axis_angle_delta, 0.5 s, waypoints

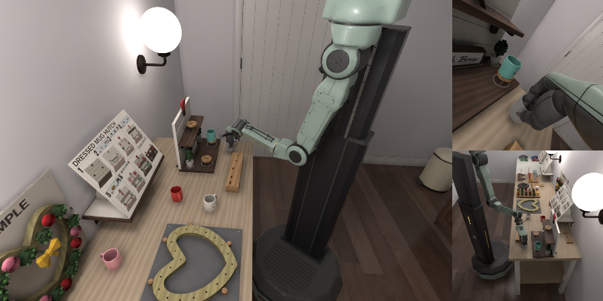R -19 -556 74, -11 -13 -99, -61 -77 17, 3, tips 20 45 148, 30 67 150, 8 67 150, -13 49 72. Base. Camera 913 240 896, -61 -54 -58, -66 75 -1

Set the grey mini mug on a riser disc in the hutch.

position: 5.2 -0.2 4.0; rotation: 0.00 -0.01 1.00 21.4; gripper: 0.0; thumb: 0.1 2.0 -0.7; index: -0.1 -0.8 -0.3; middle: -0.1 -1.1 -0.5; ring: 0.0 0.2 -0.4
base: 0.0 0.0 0.0
